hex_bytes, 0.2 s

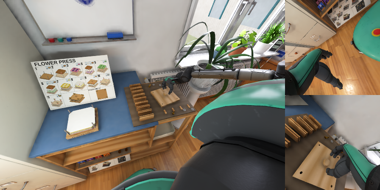R 192 493 537, 2 100 0, -42 0 91, 45, tips 15 17 125, 24 77 126, 6 77 125, -10 40 66, -22 39 59. L -328 912 -265, 2 92 -39, 52 -34 -78, 96, tips 15 12 123, 21 -106 124, 4 -106 125, -13 -107 122, -28 -104 102. Base. Head -33 43. Camera 1369, 2 71 70, 100 -3 0

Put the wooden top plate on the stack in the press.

8248118BE80080080087A800800800800800800800800800800800800800800800800800800800800800000800800800800800800800800800800800800800800800800800800800800
